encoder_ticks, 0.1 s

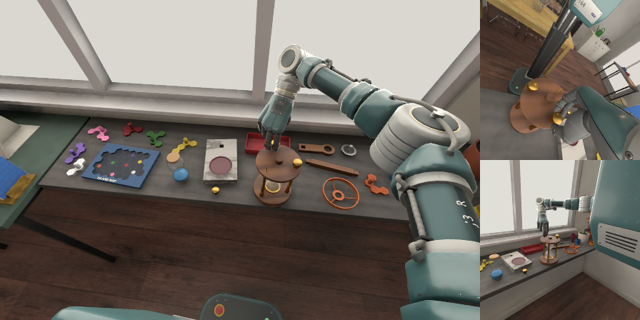R joints 84 13 -88 52 117 -105 -119, 555 -19 199, 0 1 -100, -95 32 0, 18, tips 15 28 124, 25 62 126, 6 61 125, -10 43 56, -22 42 51. Torso joints 712. Base. Camera 128 10 665, 59 11 -80, 18 -98 0
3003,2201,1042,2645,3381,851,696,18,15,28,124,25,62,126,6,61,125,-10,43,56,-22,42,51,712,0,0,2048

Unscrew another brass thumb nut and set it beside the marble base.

3001,2212,1044,2664,3379,868,722,18,15,27,124,25,63,126,6,62,125,-10,43,56,-21,41,51,712,0,0,2048
